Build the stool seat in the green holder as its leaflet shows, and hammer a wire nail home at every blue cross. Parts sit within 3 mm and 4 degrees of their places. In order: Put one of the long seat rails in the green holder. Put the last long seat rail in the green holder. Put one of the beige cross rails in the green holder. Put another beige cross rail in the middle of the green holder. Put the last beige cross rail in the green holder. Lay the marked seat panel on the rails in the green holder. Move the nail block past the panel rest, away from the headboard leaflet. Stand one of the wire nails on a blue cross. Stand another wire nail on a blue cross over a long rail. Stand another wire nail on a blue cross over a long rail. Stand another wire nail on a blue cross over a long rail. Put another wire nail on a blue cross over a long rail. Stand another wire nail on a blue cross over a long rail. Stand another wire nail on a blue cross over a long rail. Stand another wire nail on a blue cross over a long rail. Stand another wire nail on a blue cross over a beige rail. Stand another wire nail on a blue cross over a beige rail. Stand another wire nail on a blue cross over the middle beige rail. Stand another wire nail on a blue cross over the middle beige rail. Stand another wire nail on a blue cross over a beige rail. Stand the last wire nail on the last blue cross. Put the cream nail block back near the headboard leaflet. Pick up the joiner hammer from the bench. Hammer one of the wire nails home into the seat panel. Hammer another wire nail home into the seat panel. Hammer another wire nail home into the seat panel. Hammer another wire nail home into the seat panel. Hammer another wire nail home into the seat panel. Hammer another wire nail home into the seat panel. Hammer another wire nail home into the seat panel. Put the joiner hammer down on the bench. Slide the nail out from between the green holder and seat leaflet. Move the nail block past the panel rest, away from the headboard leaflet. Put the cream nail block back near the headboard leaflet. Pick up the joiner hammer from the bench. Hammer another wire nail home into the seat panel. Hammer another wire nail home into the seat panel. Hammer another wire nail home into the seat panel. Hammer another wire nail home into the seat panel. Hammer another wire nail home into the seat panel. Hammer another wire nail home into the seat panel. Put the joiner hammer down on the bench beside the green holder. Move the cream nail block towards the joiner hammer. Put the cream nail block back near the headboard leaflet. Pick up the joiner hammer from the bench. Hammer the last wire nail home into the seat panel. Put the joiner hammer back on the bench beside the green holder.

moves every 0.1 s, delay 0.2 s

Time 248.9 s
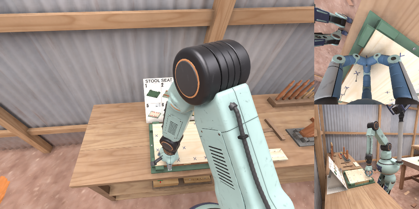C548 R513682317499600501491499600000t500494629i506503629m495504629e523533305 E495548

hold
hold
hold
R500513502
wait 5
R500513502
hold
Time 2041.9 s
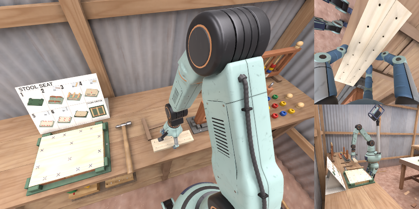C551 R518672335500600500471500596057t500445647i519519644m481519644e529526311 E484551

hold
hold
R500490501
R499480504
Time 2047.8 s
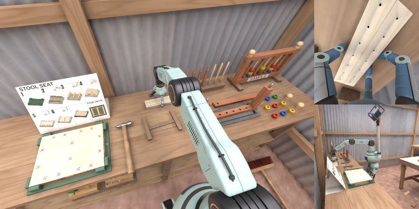C551 R503687418500600500471500596079t500436647i530526645m470525645e525588342 E484551

Rt500509500i505498500m491499500
R500500500t500509500i502498500m494498500
R500494500i500498501
R500487500i499498501m502498500
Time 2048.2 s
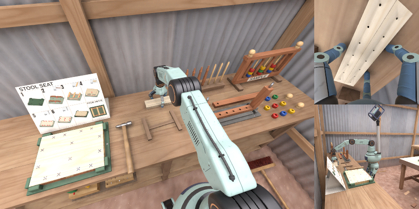C551 R503687418500600500471500596102t500440647i549530646m449530646e525588342 E484551

R500480500m505499500
R500476500t500502500
R500478500t500501500i499500500
R500483500
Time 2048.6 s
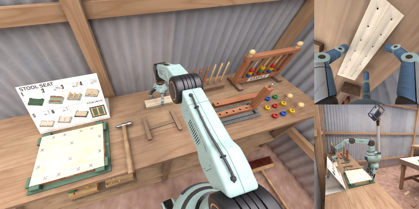C551 R503680418500600500471500596097t500444646i549528647m450528646e525584342 E484551

R500491499
hold
hold
hold
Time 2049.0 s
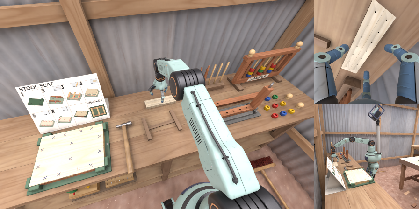C551 R503674418500600500471500596096t500444646i548528647m451528646e525578341 E484551

Rt500497501i502501500m498501501
Rt500489502i509505501m491505502
Rt500481501i517510501m484510501
Rt500481500i520511499m481511499
Rt500484498i515508498
Ri508504499
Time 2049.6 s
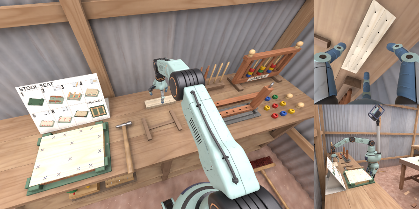C551 R503674418500600500471500596116t500434648i556533648m443533648e525578341 E484551

Rt500496499
hold
hold
R499489499t500503500i496498500m504498500
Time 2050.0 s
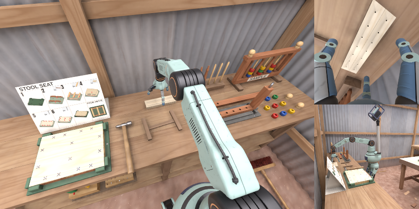C551 R503674418500600500471500596142t500418646i572541647m430540646e525578341 E484551

R498478496500498500500t500513500i489494500m511494500
R492474483500493500500
R486477468500487500500t500511500i491495499m510494500
R480485455500480500500t500507500i491495499m510494500
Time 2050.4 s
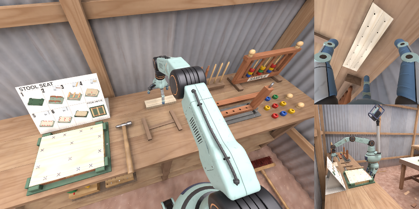C551 R503670417500600500470500595138t500422647i567538647m434538647e525574340 E484551

R476494446499476500500t500505500i490495500m510494500
R474499443499475500500t500505500i490494500m510494500
R474500443499475500500t500506500i489494500m510494500
R474500442499475500500t500507500i490494500m510494500
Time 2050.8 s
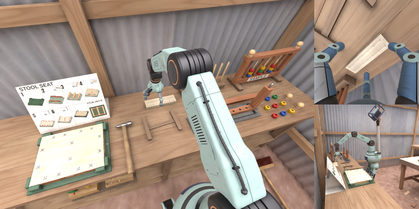C550 R495663399500600500445499584110t500435647i554531646m447530647e521553330 E484551

R474500442499475500500t500508500i490494500m510494498
R474500442499475500500t500509500i490494496m510494494
R474500443499475500500t500509500i490494492m510494490
R474500443499475500500t500509500i488493487m511494488
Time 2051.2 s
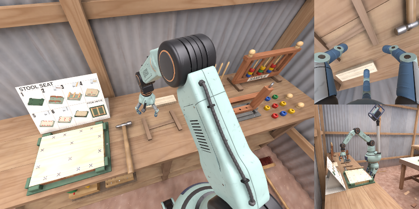C551 R483663373500600501418499557086t500443647i542525647m459524646e515540319 E484551

R475500443499475500500t500511496i493496492m504498494
R474500442499475500500t500512491i496498494m504498495
R474500443499475500500t500512489i498499497
R475501444499475500500t500510492i499499499m502499499
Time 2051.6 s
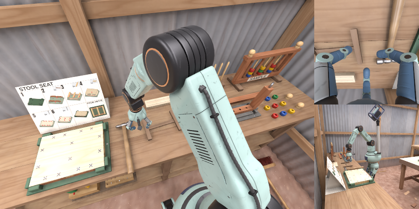C551 R474663351500600501404500526061t500453647i530517637m471517635e508532307 E484551

R475504445499476501500t500508499i493496496m507496496
R480515457499482501500t500499500i500500499m500499500
R486526470499487500500t500500497m499501500
R493528484499493500500t500501498i498499500m502499500
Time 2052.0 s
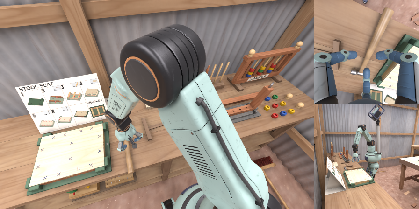C550 R461664323500600500401500484045t500469636i526515633m474515632e501529296 E484551

R497522495t500506497i492495496m508496496
R500513499t500501499i501501501m499501501
hold
Rt500497499
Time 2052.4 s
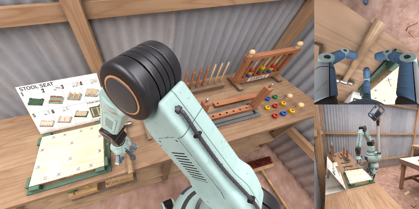C551 R458675314500600500404500472039t500470634i523513631m477513631e493535295 E484551

hold
hold
R501507498m499500500
R503515495
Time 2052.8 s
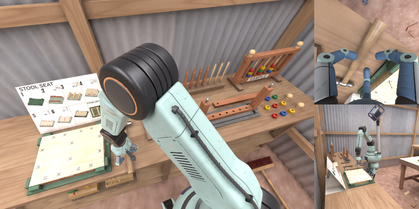C551 R458676314500600500404500472045t500469633i526515633m474515633e493535296 E484551

R503517494
R503514495
R501508497
hold
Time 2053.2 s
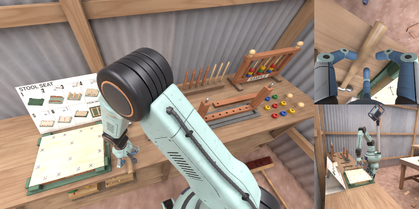C551 R459681312500600499404500472046t500469632i526516633m473515633e491539297 E484551

R500500500
hold
hold
R500502500
R500505500
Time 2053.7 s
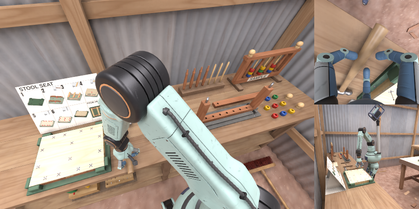C551 R459683312500600499404500472046t500469632i526516633m473515633e490540297 E484551

R500506501
R500506501
R500505500
R500505499
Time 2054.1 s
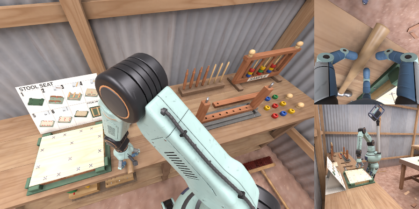C551 R459685312500600499404499472046t500469632i526516633m473515633e489541298 E484551

R500506500
R500506500
R500505500
R500505500
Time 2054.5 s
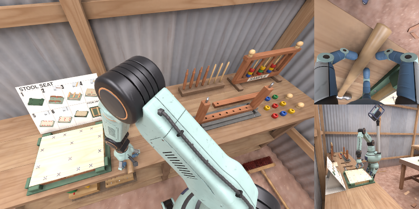C551 R459687312500600499404500472046t500469632i526516633m473515633e488543299 E484551

R500506500
R500506500
R500506500
R500505500
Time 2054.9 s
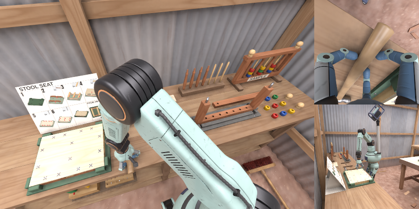C551 R459690312500600499404500472046t500469632i526516633m473515633e487545299 E484551

R501503500
R501503500
hold
hold
Rt500504501i496497501m504498501
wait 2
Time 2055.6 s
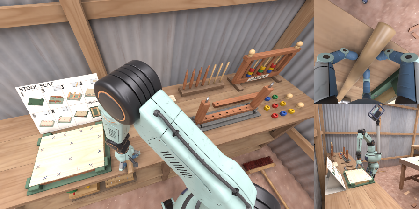C550 R459691312499600500404499472046t500469632i527516632m473515632e486546300 E484551

Rt500501500i496497500m499500500
Rt500504498i496497498m504497498
Rt500512494i486491491m514491491
Rt500519490i478486484m523486484
Rt500520489i477485482m523486482
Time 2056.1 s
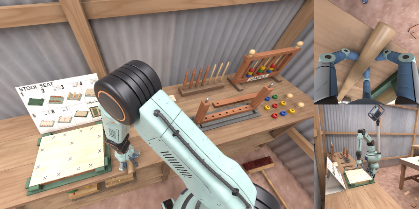C550 R459691312500600500404499472040t500471632i523514632m476514632e486546300 E484551

Rt500515493i485491490m515490490
Rt500504501i495499501m506497500
Rt500504502i493498501m507497500
Rt500493507i509507510m492506509
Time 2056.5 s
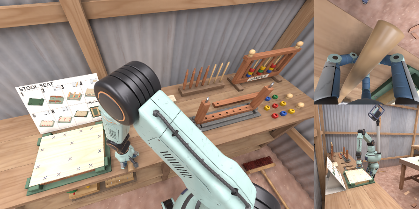C551 R459691312500600499404500472002t500489624i507502621m492503622e486547300 E484551

Rt500496505i504504506m496503505
Rt500500501i500501502m500501501
Rt500509495i486492491m514493491
Rt500516490i479488482m521488482
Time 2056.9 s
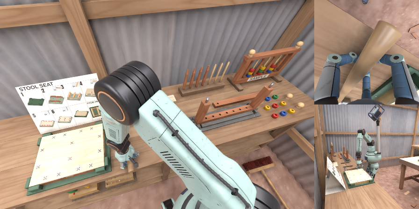C551 R459691312500600499404500472006t500487629i509504628m491504628e486547300 E484551

Rt500515490i481489483m519489483
Rt500514491i481490483m519490483
Rt500500505i500501505m500501505
Rt500501504i499501504m501500504
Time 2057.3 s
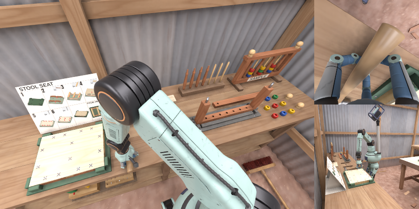C551 R459691312500600499404500472000t500492628i506502628m494502628e486547300 E484551

Rt500502503i498500503m502500503
Rt500504501
Rt500505497i493497495m507496495
R500502500500499498500t500513490i483491485m516490485
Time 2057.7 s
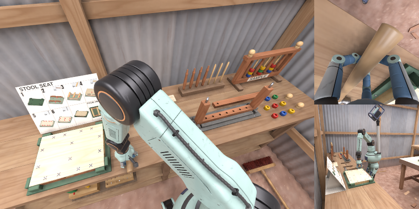C550 R459691312500600500404499472000t500492633i506503633m494504632e486546300 E484551

R501501500500499495500t500519483i476486473m524486474
R502498500499499491500m524486474
R503494501498499487500i476487474
R502491501498499485500
